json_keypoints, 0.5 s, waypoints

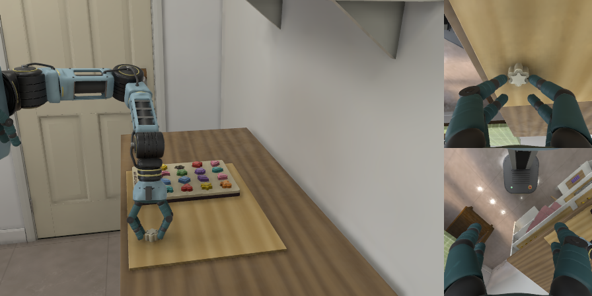R 283 -38 1220, 0 0 -100, 0 100 0, 112, tips 19 -66 131, 19 66 131, -19 66 131, -19 -66 131. L 467 240 939, 15 -23 -96, 83 56 0, 33, tips 19 24 132, 19 -25 131, -19 -25 131, -19 25 131. Base. Camera 1051 -463 1513, -45 82 -36, 87 48 2
{"right": {"points": [283.2, -37.3, 1340.3, 282.9, -103.4, 1220.5, 282.9, 28.3, 1220.2], "thumb": [18.6, -65.8, 131.2], "index": [18.6, 65.7, 131.2], "middle": [-18.6, 65.7, 131.2], "ring": [-18.6, -65.7, 131.2]}, "left": {"points": [448.9, 267.3, 1054.6, 488.9, 254.5, 939.1, 444.9, 225.1, 939.2], "thumb": [18.6, 24.5, 131.6], "index": [18.6, -24.6, 131.3], "middle": [-18.6, -24.7, 131.1], "ring": [-18.6, 24.7, 131.3]}, "base": [0.0, 0.0, 0.000]}

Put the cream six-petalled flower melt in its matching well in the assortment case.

{"right": {"points": [283.1, -37.4, 1340.4, 282.8, -103.5, 1220.5, 282.8, 28.2, 1220.3]}, "left": {"points": [448.8, 267.7, 1051.1, 485.7, 252.7, 935.7, 448.4, 227.7, 935.7], "thumb": [18.6, 18.6, 131.0], "index": [18.6, -20.6, 130.8], "middle": [-18.6, -16.5, 131.1], "ring": [-18.6, 17.0, 131.2]}, "base": [-0.1, 0.1, 0.000]}
